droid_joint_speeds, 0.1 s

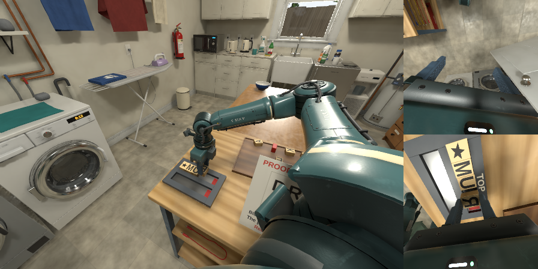R joints 98 66 -117 109 -93 71 23, 411 -327 65, 0 0 -100, 35 -94 0, 39. L joints 146 45 -125 94 -53 97 -141, 430 263 388, 0 0 -100, 0 100 0, 110. Torso joints 389. Base. Head -40 36. Camera 96 -56 533, 62 -52 -59, -64 -77 0

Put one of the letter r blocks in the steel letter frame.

[-0.13, -0.09, -0.03, -0.08, -0.07, -0.13, 0.04, 0.74, -0.01, 0.00, 0.00, -0.01, 0.00, 0.00, 0.00, 0.00, 0.000, 0.000, 0.000, 0.00, 0.00, 0.00]
